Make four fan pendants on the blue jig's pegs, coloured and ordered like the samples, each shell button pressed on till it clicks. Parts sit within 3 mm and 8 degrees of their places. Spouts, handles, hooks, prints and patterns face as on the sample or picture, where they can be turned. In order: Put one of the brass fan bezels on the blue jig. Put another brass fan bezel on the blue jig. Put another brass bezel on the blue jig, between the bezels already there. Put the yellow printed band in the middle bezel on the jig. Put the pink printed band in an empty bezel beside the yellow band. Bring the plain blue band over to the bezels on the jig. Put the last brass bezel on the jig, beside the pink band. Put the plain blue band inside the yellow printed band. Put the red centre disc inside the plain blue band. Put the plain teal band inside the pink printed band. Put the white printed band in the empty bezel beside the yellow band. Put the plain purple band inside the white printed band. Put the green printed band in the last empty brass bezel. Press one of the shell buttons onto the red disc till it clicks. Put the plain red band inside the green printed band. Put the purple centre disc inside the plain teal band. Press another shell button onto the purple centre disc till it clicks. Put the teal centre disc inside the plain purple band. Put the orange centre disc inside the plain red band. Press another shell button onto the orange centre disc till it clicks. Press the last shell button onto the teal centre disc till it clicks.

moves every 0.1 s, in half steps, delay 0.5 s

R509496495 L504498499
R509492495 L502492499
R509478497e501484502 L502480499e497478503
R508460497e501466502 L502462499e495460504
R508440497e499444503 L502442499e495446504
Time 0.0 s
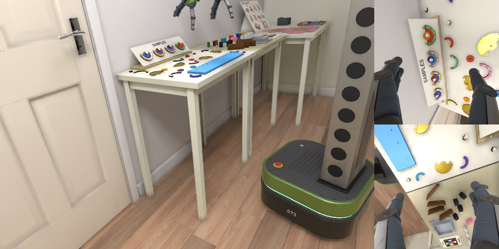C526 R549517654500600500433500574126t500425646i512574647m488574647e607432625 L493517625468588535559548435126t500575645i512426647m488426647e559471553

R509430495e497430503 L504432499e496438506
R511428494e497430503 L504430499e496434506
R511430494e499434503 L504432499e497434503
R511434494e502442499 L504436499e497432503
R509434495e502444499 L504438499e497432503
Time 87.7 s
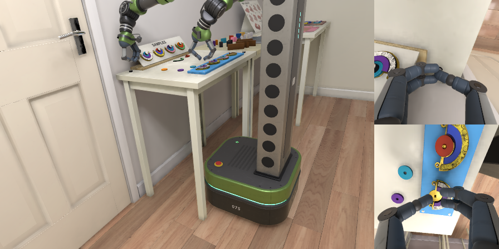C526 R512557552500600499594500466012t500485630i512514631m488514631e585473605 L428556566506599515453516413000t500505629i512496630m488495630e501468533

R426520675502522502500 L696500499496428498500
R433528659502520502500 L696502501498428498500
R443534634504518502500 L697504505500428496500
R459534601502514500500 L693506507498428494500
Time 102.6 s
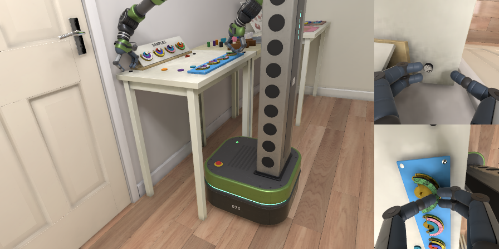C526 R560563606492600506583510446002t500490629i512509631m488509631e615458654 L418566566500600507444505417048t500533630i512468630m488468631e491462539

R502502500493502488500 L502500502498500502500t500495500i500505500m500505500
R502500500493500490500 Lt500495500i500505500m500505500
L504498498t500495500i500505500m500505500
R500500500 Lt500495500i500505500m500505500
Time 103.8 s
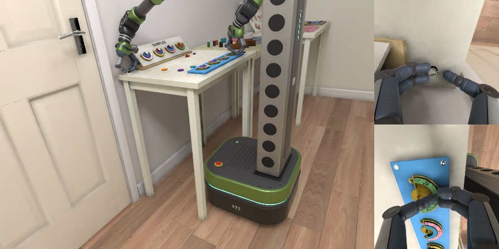C526 R561565606498600502584502446002t500490629i512509631m488509631e623459647 L418568566498600507445504416020t500519630i512482630m488481630e488460542

Li500505500m500499500
Rt500510493i500493497 Li500506499
Lt500500499i500506499
Lt500496498i500502498m500503499
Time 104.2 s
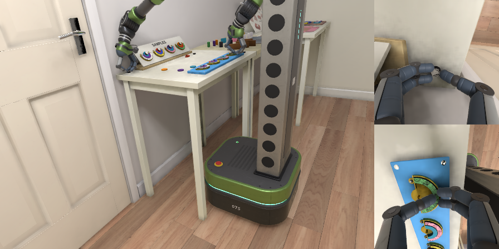C526 R561565606498600502584502446002t500490629i512509631m488509631e623459647 L418568566498600507445504416009t500513630i512488631m488486631e488460542

Lt500495497i500503497m500504498
Li500502498
Lt500499499i500500499m500501499
Lt500508500i500490500m500492500
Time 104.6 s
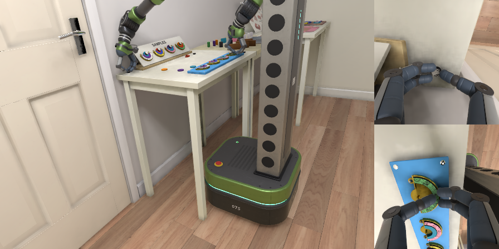C526 R561565606498600502584502446002t500490629i512509631m488509631e622459648 L418568566498600507445504416008t500514630i512491632m488486631e488460541

Lt500514501i500480500m500484500
Lt500519501i500483500m500483500
Li500485500
hold
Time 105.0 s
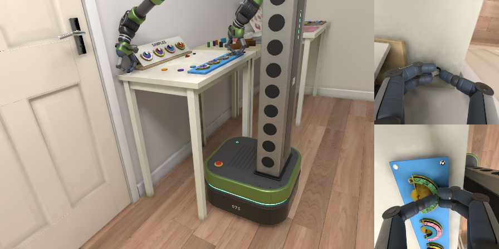C526 R561565606498600502584502446002t500490629i512509631m488509631e622459648 L418568566498600506445504416007t500513629i512491631m488486631e488460541

hold
Li500496500
L502492502
L502484502i500496499
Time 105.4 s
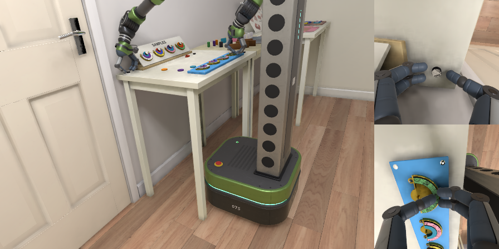C526 R561565606498600502584502446002t500490629i512509631m488509631e622459648 L418568566498600507445504416038t500528630i512474631m488472631e488460541

L502478502
L502474502
L502476500
Li500499500
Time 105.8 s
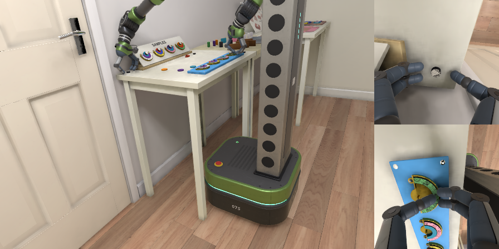C526 R561565606498600502584502446002t500490629i512509631m488509631e622459648 L417568566498600507445505416047t500533630i512469631m488468631e488460541

Li500501500m500498500
Li500502501
Lm500497501
Lm500497500
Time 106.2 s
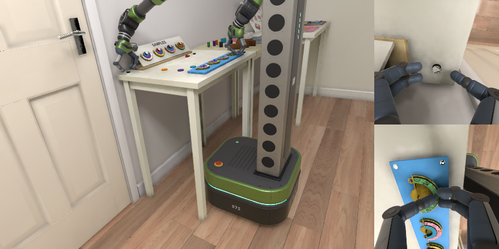C526 R561565606498600502584502446002t500490629i512509631m488509631e622459648 L417565566498600507445505416048t500533630i512467630m488469631e490462540

Lm500497500
L500498500496514500500m500497500
L496498498490536499500m500496500
L496502498488544499500
L498510498490538499500
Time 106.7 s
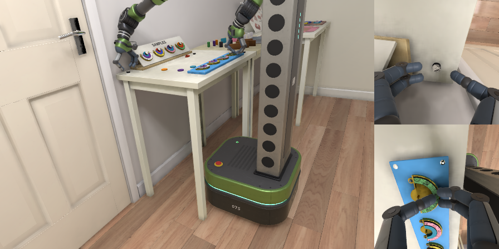C526 R561565606498600502584502446002t500490629i512509631m488509631e622459648 L417564566498600507445504416047t500533630i512468631m488469631e491463539

L500516500492526501500
L502518500494516500500
L502516500496510500500
L504514500t500499500m500500499
L502510500t500495500i500505500m500506500
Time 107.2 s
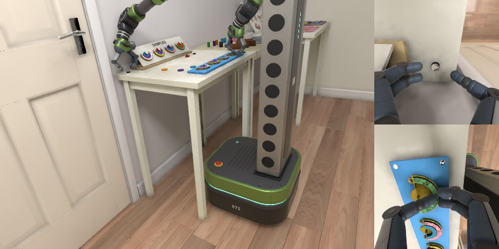C526 R561565606498600502584502446002t500490629i512509631m488509631e622459648 L417564566500600503436502424048t500533630i512468631m488468631e491462539

L502504500
Lt500494499
Lt500494500i500505500m500505500
Lt500495500i500505500m500505500
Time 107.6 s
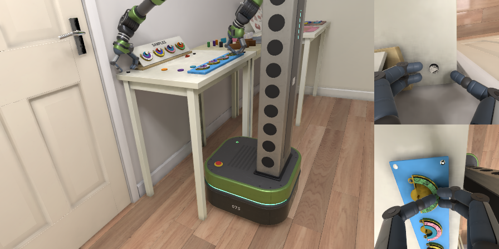C526 R561565606498600502584502446002t500490629i512509631m488509631e622459648 L416567565501600501427501431049t500533630i512468631m488467631e489461541

Lt500495500i500505500m500505500
Lt500495500i500505500m500505500
Lt500495500i500505500m500505500
Lt500495500i500505500m500505500
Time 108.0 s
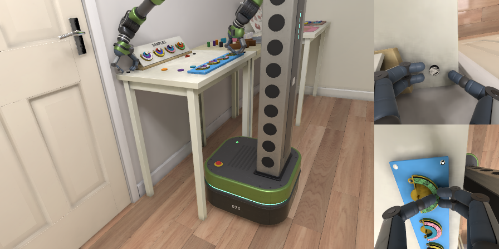C526 R561565606498600502584502446002t500490629i512509631m488509631e622459648 L416568566501600500426500432039t500528630i512472631m488472631e488460542

Lt500495500i500505500m500505500
Lt500495500i500505500m500505500
Lt500495500i500505500m500505500
Lt500495500i500506500m500505500
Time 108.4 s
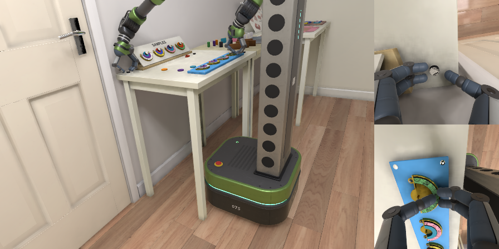C526 R561565606498600502584502446002t500490629i512509631m488509631e622459648 L416568566500600500426500432027t500522630i512478631m488477631e488460542

Lt500495500i500506500m500505500
Lt500499500i500503500m500502500
Lt500496497i500503498m500503498
Lt500492494i500506495m500505496
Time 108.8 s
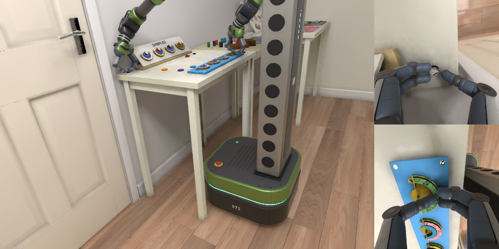C526 R561565606498600502584502446002t500490629i512509631m488509631e622459648 L416568566500600500426500432015t500516630i512484631m488483631e488460542

Lt500489492i500508494m500508495
Lt500491494i500507495m500507496
Li500507496
hold
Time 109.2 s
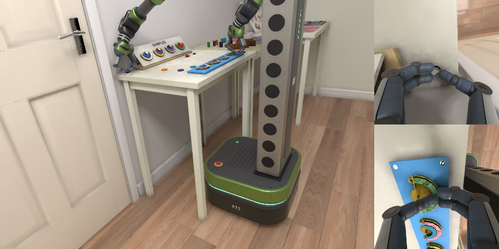C526 R561565606498600502584502446002t500490629i512509631m488509631e622459648 L416568566500600500426500432008t500512630i512488632m488487631e488460542

hold
Rt500508495i500495498m500494496 L502488498
R500500498t500502499i500499500m500498499 L502476498
R502492498t500499500i500501500m500501500 L506460500500498502500
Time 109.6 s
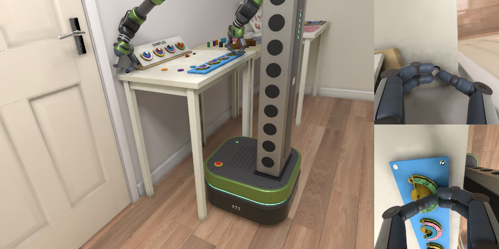C526 R561565606498600502584502446002t500490629i512509631m488509631e622459648 L416568566500600500426500432006t500511628i512488630m488487630e488460542

R500484500 L514450499500494502500
R498472500t500498500i500502500m500502500 L536448498500486500500
R490464503t500495500i500505500m500505500 L562452498500474500500
R471464512 L596462495502460500500
R447466524502500502500m500503500 L624472496502448500500
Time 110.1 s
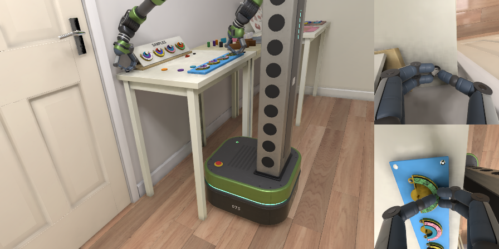C526 R561565606498600502584502446002t500490629i512509631m488509631e622459648 L416566565500600500426500432006t500511628i512488630m488487630e490461541

R424474535502500504500 L636484495502444500500
R407480542502500506500 L636492495500444500500
R391486550504498506500 L634498497500444500500
R370492561505498508500 L642500498502438500500
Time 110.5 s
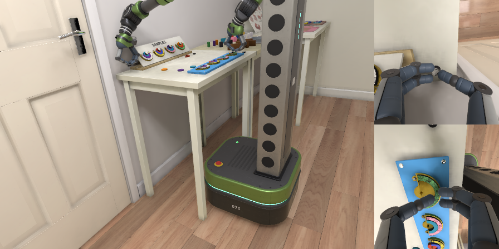C526 R560561606498600502584502446008t500487629i512512631m488512631e624458648 L422559565500600499433499426006t500511628i512488630m488487630e498466536

R351496572507498508500 L654500499504432502500
R339502581507498510500 L666500499506428502500
R335506583507498510500 L674500500508426501500
R339514581507498510500 L676500500508426499500
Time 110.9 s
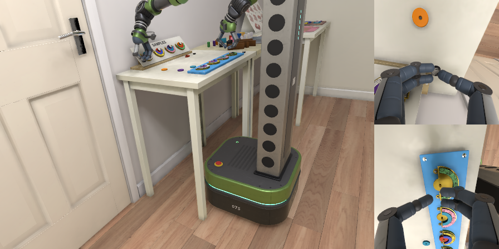C526 R548557611497600502584503446012t500485629i512514631m488514631e635459630 L442556565499600500457500410006t500511628i512488630m488487630e512471530

R347522577 L676500500510426497500
R368528565505500508500 L676502500510426495500
R395532551504500506500 L675506502510426493500
R430530533 L671510504507426489500
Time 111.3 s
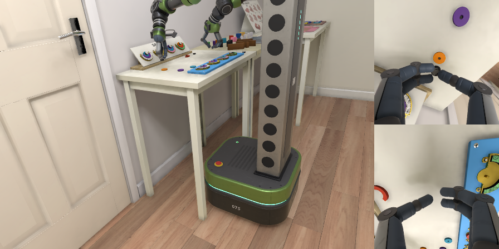C526 R525557622494600504584507447012t500485629i512515631m488514631e625466610 L466556565497600502491502400006t500511628i512488630m488487630e524473522

R459524519 L663514505503430488500
L643518504497440488500
R494508504 L614518502493452488500
L578518503489466491500
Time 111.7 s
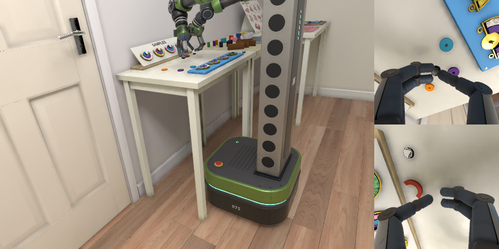C526 R502561633490599506584512448012t500485629i512515631m488514631e603473607 L493556566495600506530507405006t500511628i512488630m488487630e533473511

R500500500 L546514503489478493500
L524510502
hold
hold
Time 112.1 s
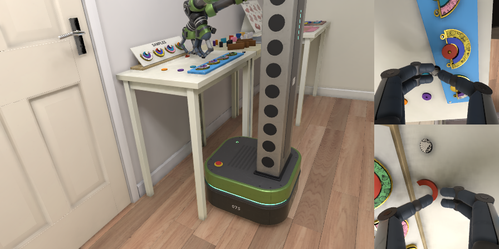C526 R495564637489599508584513448012t500485629i512515631m488514631e592474609 L517558567497600506562506422006t500511628i512488630m488487630e535472501

hold
L502500500
hold
hold
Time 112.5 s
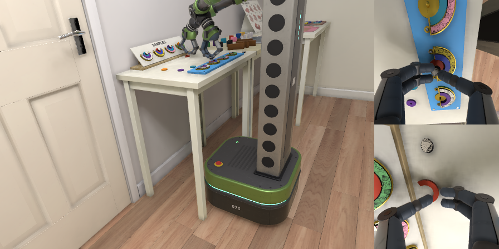C526 R495565637489599508584514448012t500485629i512515631m488514631e592474609 L525560567500600500571500429006t500511628i512488630m488487630e533472502

hold
L500502500
L500502502
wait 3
R500504502 L502502498
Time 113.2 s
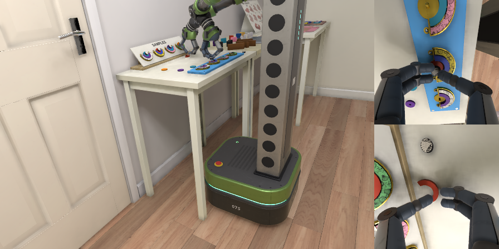C526 R495565637489599508584514448012t500485629i512515631m488514631e592474609 L525560567500600500571500430006t500511628i512488630m488487630e533472502

R500510502500498502500 L502506498
R500514502 L502508496
R502516502 L502508498
R502512502 L502508498498502502500
R502510500
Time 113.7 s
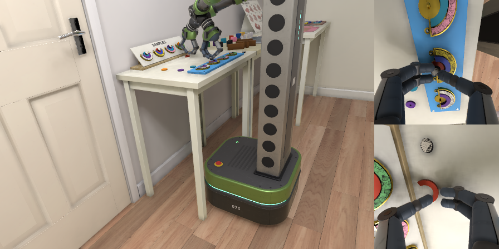C526 R495565637489599508584514448012t500485629i512515631m488514631e592474609 L525561567500600500571500430006t500511628i512488630m488487630e533473503

hold
L502502498500500500500
hold
Rt500504501i500495500m500496500
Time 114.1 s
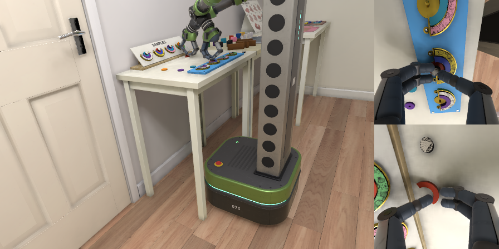C526 R495567637488599507585514449012t500485629i512515631m488514631e591474609 L525562567500600500571500430006t500511628i512488630m488487630e533473503

Rm500495500
Rt500505501i500494500m500495500
Rt500505500i500494500m500495500
Rt500506500i500494500m500495500
